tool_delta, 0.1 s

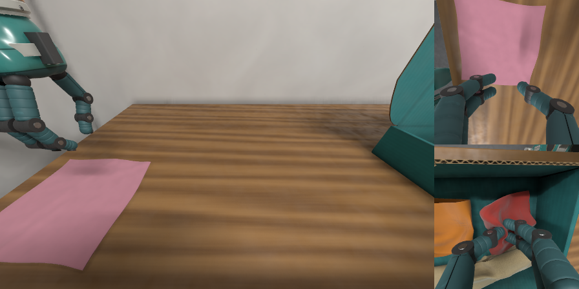R 529 193 153, -21 98 1, -98 -21 -1, 0, tips 0 -11 145, 12 3 147, -12 3 146. L -237 122 206, 0 100 0, 0 0 100, 32, tips 0 25 145, 12 -24 146, -12 -24 146. Base. Head 0 35. Camera 1055, 0 57 82, 100 0 0

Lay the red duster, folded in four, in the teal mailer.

R500486508498500500500t500524487i500480489m500483491 Lt500500500i500500500m500499500 B500500500
